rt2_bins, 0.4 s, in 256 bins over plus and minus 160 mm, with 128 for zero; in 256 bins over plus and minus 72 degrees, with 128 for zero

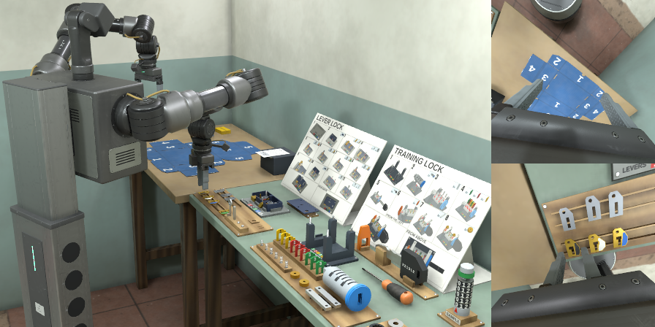R 445 -102 849, 0 0 -100, -43 -90 0, 31. L 561 293 1089, 0 0 -100, 0 100 0, 110. Base. Camera -1047 -1542 1609, 73 61 -31, 64 -77 0

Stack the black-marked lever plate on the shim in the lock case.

0 128 128 112 128 128 128 183 128 128 128 128 128 128 0 128 128 128
